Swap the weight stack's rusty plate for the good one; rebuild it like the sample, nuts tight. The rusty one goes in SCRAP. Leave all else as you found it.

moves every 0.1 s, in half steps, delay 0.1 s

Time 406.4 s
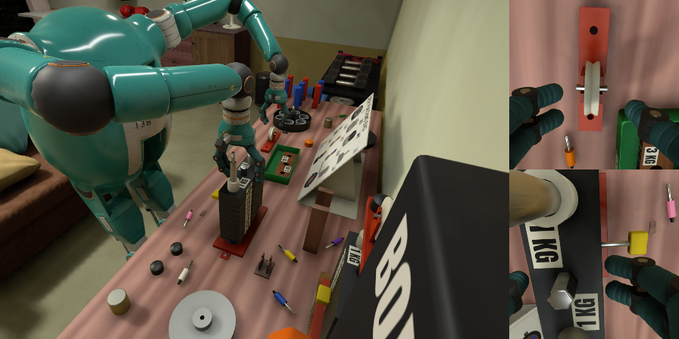C536 R496606389501600499407501538066t500436645i512519644m488519644e446538334 L529631510500600500593500463050t500534645i512467647m488467646e486527550

R500510500t500496500i500501503m500501503
Rt500500501i500498503m500498503 L500498500
Rt500502501
Rt500502501m500498501
Rt500502501
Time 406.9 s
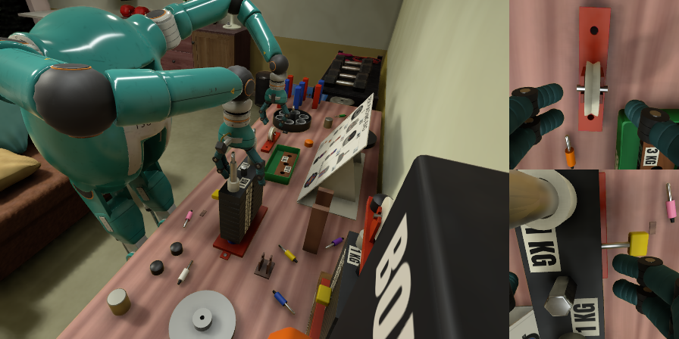C536 R496608389500600499407500538076t500429645i512522646m488522646e447539334 L529631510500600500593500463050t500534645i512467647m488467646e486527550

Ri500499500
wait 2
R500480500t500519500i500506500m500506500 L499510498
R500460500t500523500 L497524499502500499500
R500434500500506500500t500520499e494458501 L497542499
R500414500500514500500t500505500i500497500m500497500e492446502 L499556498500498500500
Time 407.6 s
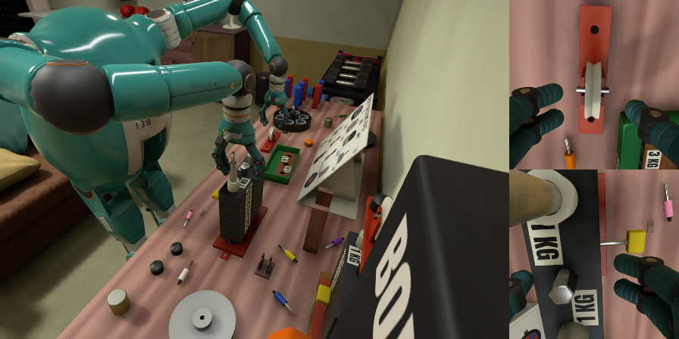C536 R496604389500600499407500538063t500445646i512525646m488525646e446537334 L528634510500600500593500463050t500534645i512467647m488467646e487528549

R500398500500524500500t500504500i500495499m500495499e490444506 L500562500
R500396500500530500500t500504500i500495499e490446508 L500562500e520538487
R501398502499532498500t500508499i500503500m500503500e490446510 L500552500
R498416501500534500500t500512500e492456511 L498540501
R494432497500534500500t500512500 L502518499
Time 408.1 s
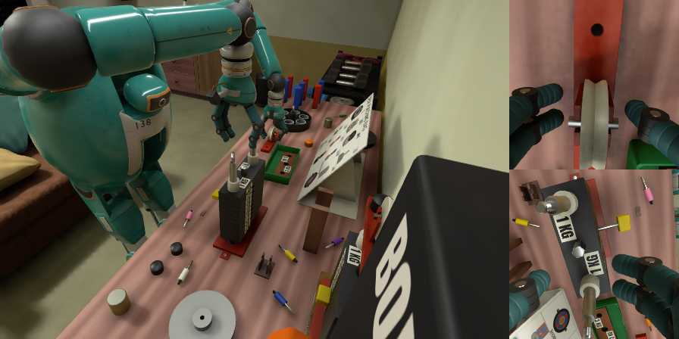C536 R496578389500600499418501557049t500456645i512523646m488523646e444523336 L528650510499600501593501463050t500534645i512467647m488467646e493536544

R488456491500532500500t500512500
R473476481500532500500t500511498i500492498m500492498
R457488472500532500500t500503500i500501500m500501500
R438496459500532500500t500508498i500496499m500496499
R422498447500534500500t500499501i500504501m500504501e428488444
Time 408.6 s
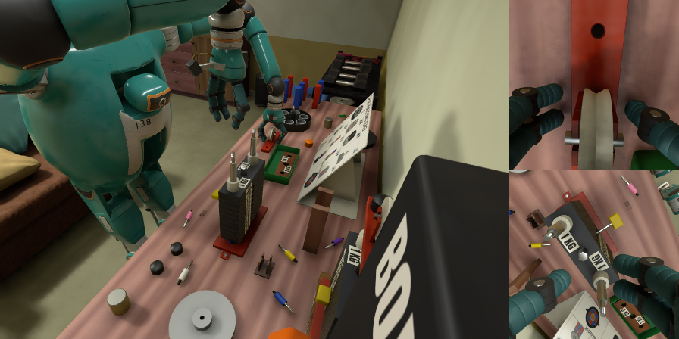C536 R490567385500600499439501580033t500473645i512523645m488523645e438516332 L528652510500600500593500463050t500534645i512467647m488467646e494537544

R415502442500534500500e415490442
R413506443500532500500t500497501e411496447
R422518447500532500500e415502454
R431534454501532502500
R446550464501532502500
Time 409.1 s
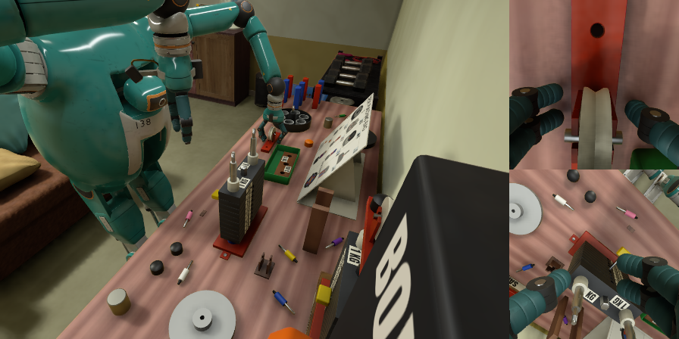C536 R468569371501600499467501594037t500472645i512526646m488526646e415515318 L528652510500600500593500463050t500534645i512467647m488467646e494537544

R459560472500532500500
R473580481500532500500
R484596488500532500500
R493602495500532500500
R497604499500532500500e518536495
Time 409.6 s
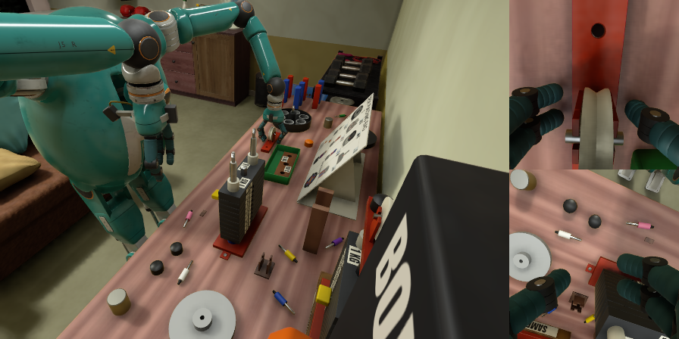C536 R458588364501600499497501600037t500472645i512526646m488526646e405522311 L528652510500600500593500463050t500534645i512467647m488467646e494537544

R500606500500532500500
R499604498500534500500
R499604498500534500500
R500604500499532498500
R500600500501532497500
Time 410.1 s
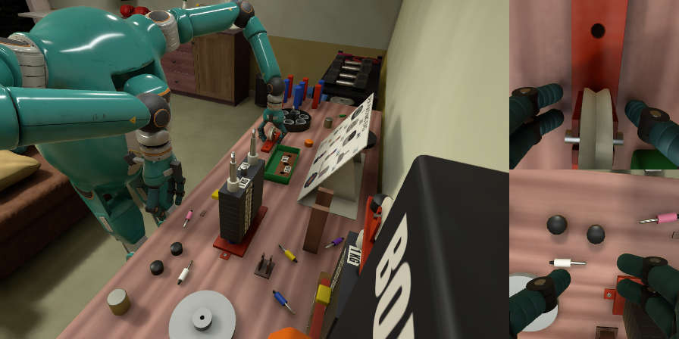C536 R458617363500600499529501596037t500472645i512526646m488526646e411535310 L528652510500600500593500463050t500534645i512467647m488467646e494537544

R500592500501532497500e518552504
R499572498499526498500
R500548500500518500500
R500524500
hold
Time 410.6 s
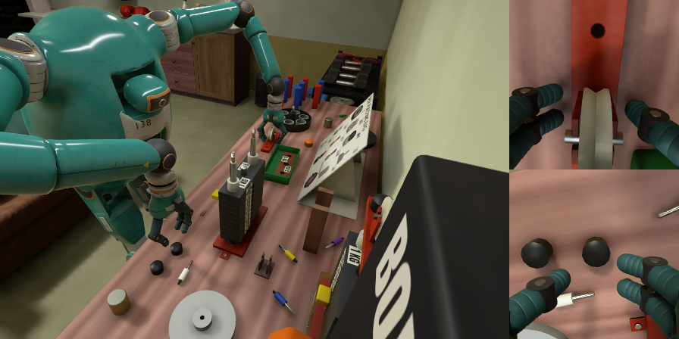C536 R458639363500600499552500585037t500472645i512526646m488526646e416548311 L528652510500600500593500463050t500534645i512467647m488467646e494537544

hold
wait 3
R502500499 L502502499
hold
hold
hold
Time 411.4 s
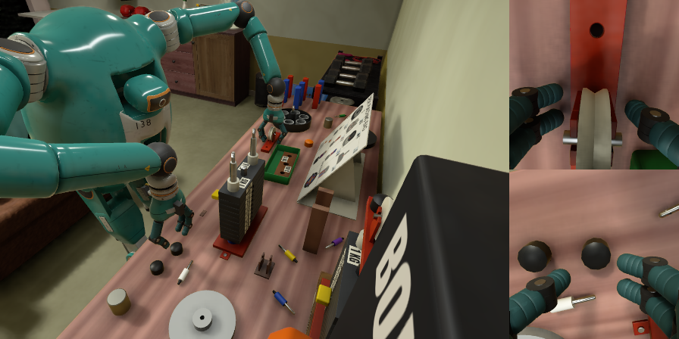C536 R458640363500600500553500585037t500472645i512526646m488526646e416549311 L528652510500600500593500463050t500534645i512467647m488467646e494537544

Lt500495500i500505500m500505500
hold
Lt500495500i500505500
Lt500495500i500505500m500505500
Lt500495500i500505500
Lt500495500i500505500m500504500
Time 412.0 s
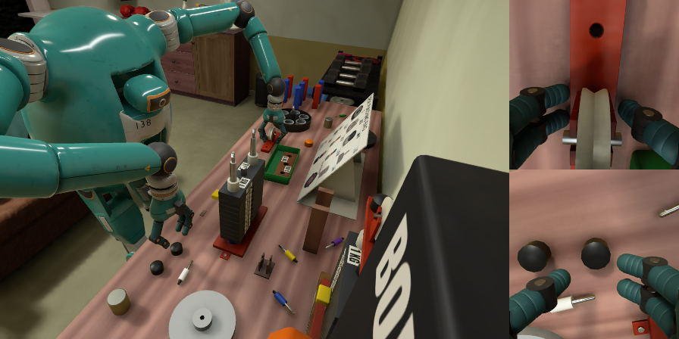C536 R458640363500600500552500585037t500472645i512526646m488526646e416549311 L528652510500600500593500463037t500527645i512473647m488473646e494537544

Lt500495500i500505500m500505500
Lt500499500i500501500m500501500
Lt500489496i500508497m500507498
Lt500479492i500516494m500515495
Lt500473488i500521492m500520493
L500500500
L500490500t500474489i500521493m500520493
L500470500
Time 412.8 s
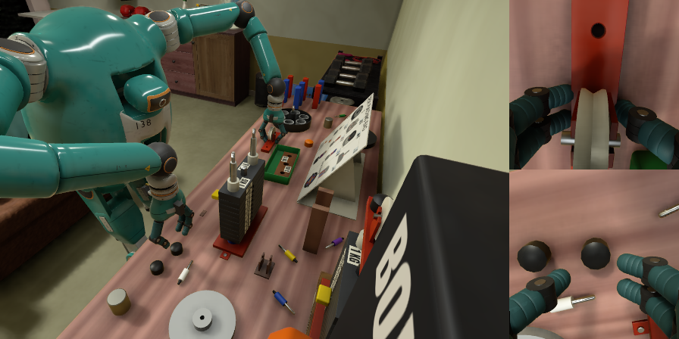C536 R458640363500600500552500585037t500472645i512526646m488526646e416549311 L528652510500600500593500463030t500523645i512476646m488476646e494537544

L500442500
L499414498
L499398498
L498390497
L498390488
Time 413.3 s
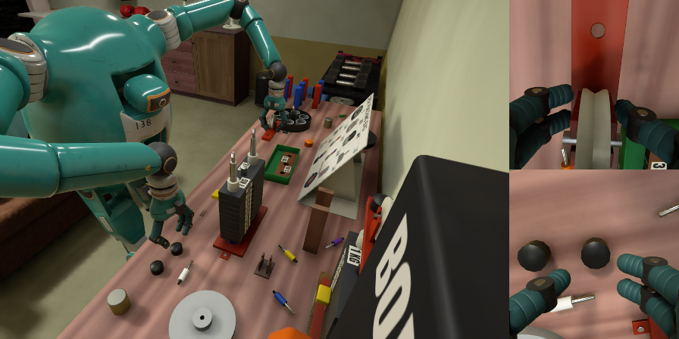C536 R458639363500600500552500585037t500472645i512526646m488526646e416549311 L528635510500600500593500463030t500523645i512476646m488476646e487530550

L496390477
L492398461e486472503
L488406445e499470489
L483418429
L481430417
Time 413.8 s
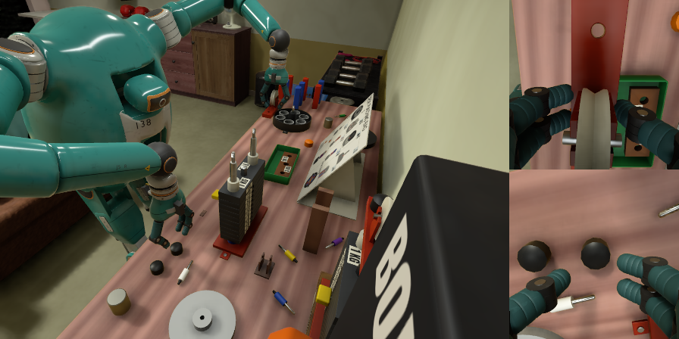C536 R458640363500600500552500585037t500472645i512526646m488526646e416548311 L527607501500600500593500463030t500523645i512476646m488476646e480521553

L479444409
L479448402
L477452398e537468436
L477454401500502500500
R499500498 L477456401
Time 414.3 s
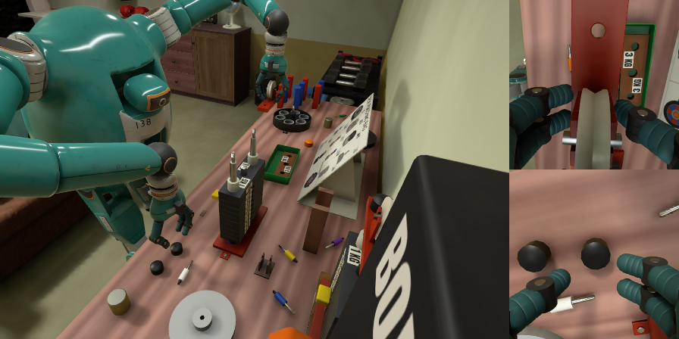C536 R458640363500600500552500585037t500472645i512526646m488526646e416548311 L521591476500600501593500463030t500523645i512476646m488476646e489514540

L477456401
L478454400
L478454400e519470416
L478456400e515470412
L476460399e511476409
